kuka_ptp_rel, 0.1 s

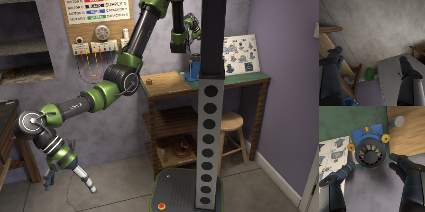R joints 94 4 106 -33 -89 -114, 0 -658 224, 6 -9 -99, 96 29 3, 80, tips 0 -49 146, 12 48 146, -12 48 146. L joints 60 33 62 -37 -112 -69, 298 723 209, 0 0 -100, -100 0 0, 126, tips 0 75 145, 12 -74 147, -12 -74 147. Torso joints 817. Base. Camera -110 1235 806, 19 -85 -49, -98 -19 -5

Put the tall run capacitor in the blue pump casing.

R: PTP_REL {A1 0.41, A2 -0.30, A3 0.76, A4 0.82, A5 -2.33, A6 2.73}
R: GRIP(61.1)
R: SET_thumb({thumb_x 0.0, thumb_y 4.8, thumb_z 0.0})
R: SET_index({index_x 0.0, index_y -4.2, index_z 0.0})
R: SET_middle({middle_x 0.0, middle_y -4.1, middle_z 0.0})
